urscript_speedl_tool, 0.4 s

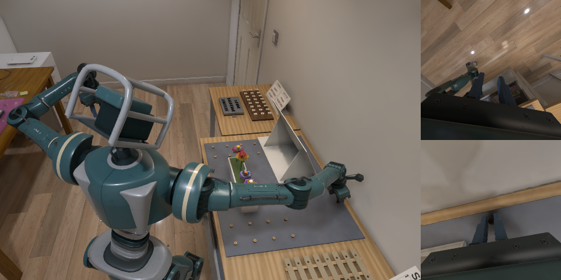R 592 966 759, 40 91 6, 14 0 -99, 14. L -500 723 1039, 0 100 0, 64 0 77, 30. Base. Camera 1000, 1 64 77, 100 -2 0

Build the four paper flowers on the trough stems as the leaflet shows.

speedl(in_tool([0.004, 0.001, -0.020, 0.00, 0.00, 0.00]), a=5) # right
rq_move(255) # right
speedl(in_tool([0.000, 0.000, 0.000, 0.00, 0.00, 0.00]), a=5) # left
rq_move(186) # left
set_base([0.000, 0.000, 0.000])
